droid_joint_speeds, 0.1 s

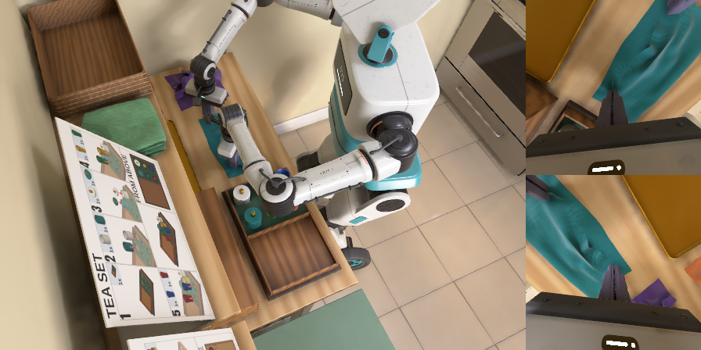R joints 98 22 -120 77 104 -65 -15, 536 -138 23, 1 1 -100, 91 -42 0, 1. L joints 81 19 -95 91 -99 83 -132, 453 47 23, 0 0 -100, -42 -91 0, 2. Torso joints 288. Base. Camera 435 778 1230, -5 -49 -87, -100 6 3

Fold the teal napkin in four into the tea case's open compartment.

[-0.03, -0.01, -0.01, -0.01, -0.02, 0.02, 0.00, 1.00, -0.02, 0.00, -0.01, -0.04, -0.01, -0.02, -0.04, 1.00, 0.000, 0.000, 0.000, 0.00]
